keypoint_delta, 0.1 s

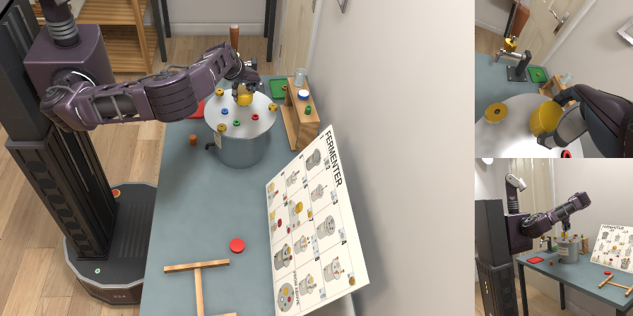R 26 762 901, -1 100 0, 75 1 66, 49, tips 13 8 105, 20 70 105, 6 69 105, -9 33 54, -18 33 49. Base. Camera 1722, 1 76 65, 100 -1 0

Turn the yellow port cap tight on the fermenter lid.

R501500501499500532499500469t501518498i499491499m499489498r501500498l501500498 B500500500
